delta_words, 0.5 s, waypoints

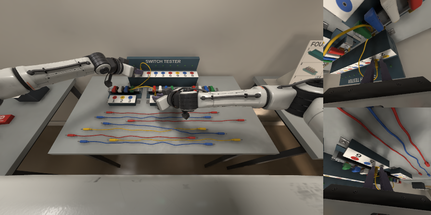R -29 444 390, -46 63 62, -80 -1 -60, 18. L -132 395 546, 39 62 68, -87 0 50, 19. Base. Head 0 54. Camera 491, 0 81 58, 100 0 0

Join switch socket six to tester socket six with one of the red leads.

R right 63 up 84 near 52 tipnear 8 ccw 8 tipright 17 open 2 L left 37 up 79 near 78 tipnear 10 cw 9 tipleft 17 open 1 B500500500 E499499
